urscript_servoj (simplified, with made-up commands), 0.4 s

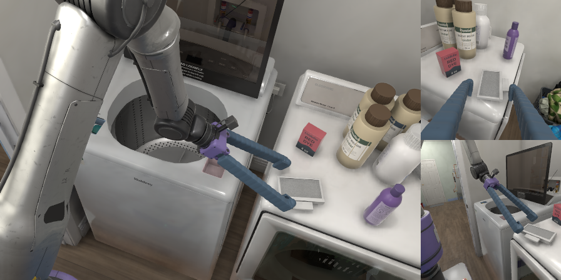R joints 23 32 134 -112 45 164, 535 -504 42, 14 -77 -62, -98 -17 0, 111. Torso joints 100. Camera -91 -329 985, 61 5 -79, 20 -98 9
servoj([0.3973, 0.5579, 2.3432, -1.9516, 0.7874, 2.8552])
rq_move(107)
set_torso([0.100])

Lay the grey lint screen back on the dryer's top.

servoj([0.3485, 0.3902, 2.3431, -1.7009, 0.7122, 2.5945])
